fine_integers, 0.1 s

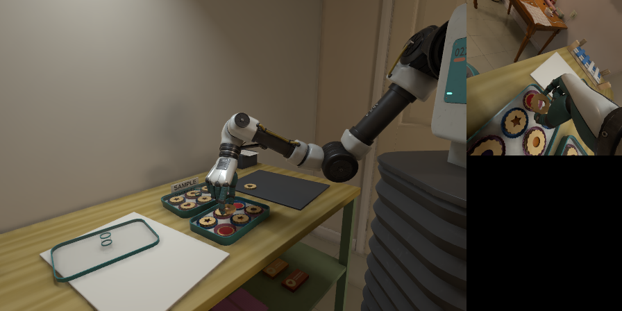R 501 -216 82, 0 0 -100, 35 94 0, 29, tips 15 16 125, 15 77 125, 6 44 66, -10 42 59, -22 40 53. Base. Camera 453 455 411, 4 -97 -26, -100 -3 -3
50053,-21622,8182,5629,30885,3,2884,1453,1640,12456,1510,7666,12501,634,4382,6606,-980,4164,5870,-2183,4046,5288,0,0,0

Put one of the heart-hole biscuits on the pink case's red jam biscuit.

50619,-19807,6904,3735,31184,14,1403,1383,2333,12360,1551,7073,12419,632,4383,6597,-1005,4110,5942,-2160,4049,5274,6,3,0
